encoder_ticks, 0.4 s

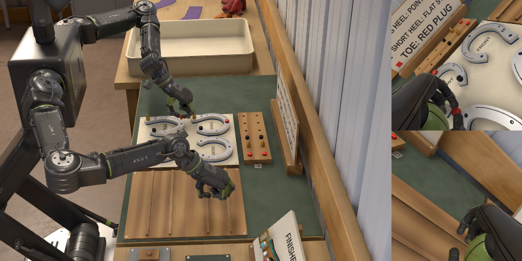R joints 60 71 -65 99 61 -55 33, 528 -392 48, 1 -1 -100, 100 0 1, 13, tips 18 27 106, 18 67 108, 6 44 74, -10 40 66, -21 39 59. L joints 90 39 -107 125 43 -67 83, 429 77 37, -1 -1 -100, -96 28 0, 3, tips 18 -33 106, 18 -58 108, 6 -45 63, -10 -43 56, -22 -42 51. Torso joints 385. Base. Camera 483 -1626 1076, 0 84 -54, 100 -2 -4
2732,2857,1306,3173,2737,1422,2418,13,18,27,106,18,67,108,6,44,74,-10,40,66,-21,39,59,3078,2494,828,3470,2533,1289,2994,3,18,-33,106,18,-58,108,6,-45,63,-10,-43,56,-22,-42,51,385,0,0,2048

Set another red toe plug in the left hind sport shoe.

2732,2857,1306,3173,2736,1422,2419,13,18,27,106,18,66,108,6,43,74,-10,40,66,-21,39,60,3055,2493,820,3463,2509,1297,2998,0,19,-40,102,20,-49,103,6,-45,62,-10,-43,55,-22,-43,50,385,0,0,2048
